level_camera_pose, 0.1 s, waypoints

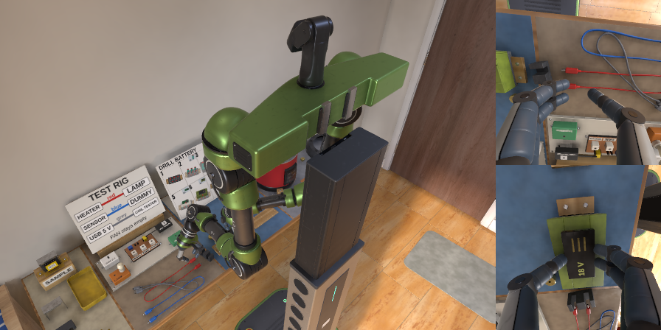R -102 1351 1024, 1 100 -2, 67 -2 -74, 38, tips 0 -25 144, 12 30 146, -12 30 146. L -269 1319 875, 0 100 0, -75 0 -66, 27, tips 0 23 145, 12 -21 147, -12 -22 147. Base. Camera 1409, -1 67 74, 100 2 0
R475838506501600498567498426038t500500500i500500500m500500500 L433830469500600500425500434027t500500500i500500500m500500500 B500500500

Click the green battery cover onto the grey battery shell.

R475837506501600498567498426025t500501500i500501500m500501500 Lm500501500 B499500500
